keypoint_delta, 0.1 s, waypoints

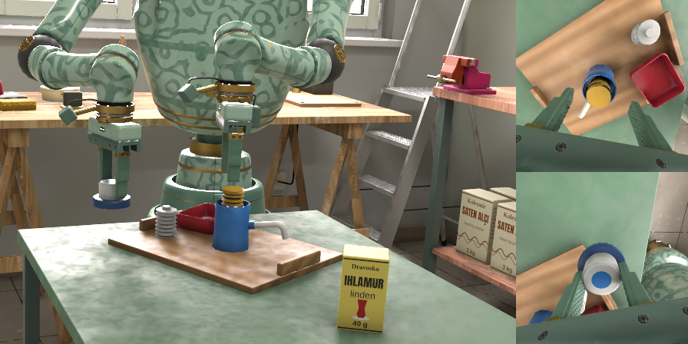R -239 370 1471, 1 100 0, -63 0 78, 46. L -29 315 1424, 0 100 -1, -16 1 99, 75. Base. Camera 466, 1 22 98, 100 -6 0

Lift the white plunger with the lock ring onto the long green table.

R462551509479500495523499503 L499501500 B500500500
